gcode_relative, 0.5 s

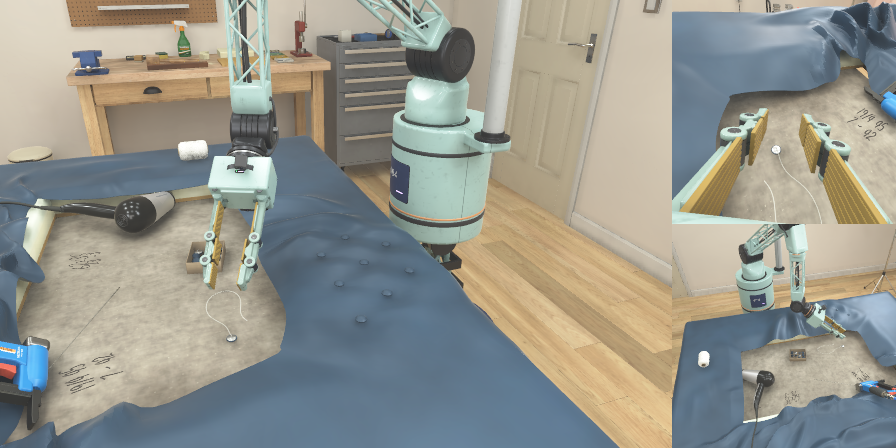R 697 459 877, 33 75 -58, 92 -40 0, 47. Base. Camera 765 1291 1375, -29 -85 -44, -95 32 -1

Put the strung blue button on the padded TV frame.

G91 G1 X0.0 Y5.3 Z-59.4 A0.2 B-0.2 C3.2 S47.3
